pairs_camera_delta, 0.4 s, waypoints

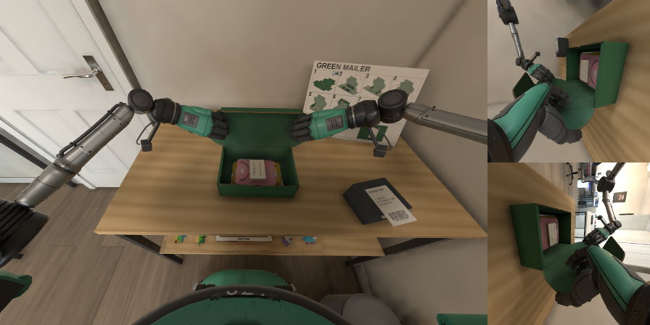R 197 -95 540, -28 -7 96, -92 31 -25, 58, tips 15 6 124, 21 80 125, 4 79 126, -12 78 122, -27 79 109. L -98 -103 546, 30 -5 95, -90 -34 27, 58, tips 15 -7 124, 21 -80 126, 4 -80 125, -12 -79 122, -28 -79 109. Base. Head 1 45. Camera 519, 0 -63 -77

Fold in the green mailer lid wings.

R: position x=-7 y=+6 z=-5 rotation rx=+0.0 ry=+4.9 rz=+5.9 grip=-22 thumb thumb_x=+0 thumb_y=+17 thumb_z=-1 index index_x=+0 index_y=-6 index_z=+0 middle middle_x=+0 middle_y=-3 middle_z=-1 ring ring_x=+0 ring_y=-2 ring_z=+0 little little_x=+0 little_y=-1 little_z=+0 | L: position x=+7 y=+7 z=-5 rotation rx=+0.0 ry=-4.8 rz=-5.8 grip=-26 thumb thumb_x=+0 thumb_y=-20 thumb_z=-2 index index_x=+0 index_y=+7 index_z=-1 middle middle_x=+0 middle_y=+4 middle_z=-1 ring ring_x=+0 ring_y=+5 ring_z=+0 little little_x=+0 little_y=+3 little_z=+0 | base forward=+0 left=+0 turn_left=+0.0 | head pan=-0.1 tilt=+0.0
